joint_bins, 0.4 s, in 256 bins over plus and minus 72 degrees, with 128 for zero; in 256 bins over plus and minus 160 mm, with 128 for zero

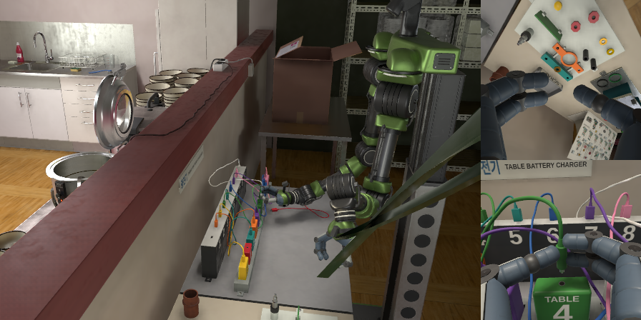R joints -12 -5 63 137 -44 -62, 577 -94 144, 99 0 12, -1 -100 6, 3, tips 0 -10 126, 12 10 130, -12 11 130. L joints 62 7 121 -25 -100 -115, 283 631 303, 31 10 -95, -65 75 -13, 26, tips 0 22 130, 12 -21 131, -12 -21 131. Torso joints 767. Base. Camera 362 1750 1097, 15 -91 -39, -99 -17 1

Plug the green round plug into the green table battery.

128 130 123 131 125 124 0 128 128 128 128 128 128 128 128 128 128 128 128 128 128 128 52 128 128 128 128 128 128 128 128 128 128 128 128 128
